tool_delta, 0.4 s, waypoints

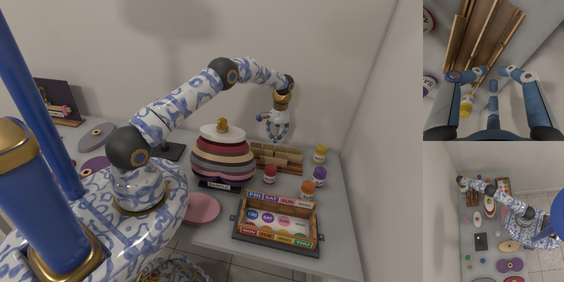R 269 646 890, 0 100 0, 26 0 97, 22, tips 0 -21 146, 16 9 146, -16 9 146. Base. Camera 740, -1 60 80, 100 2 0

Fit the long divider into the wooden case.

R498497515500500500495t500501501i500501500m500501500 B500500500
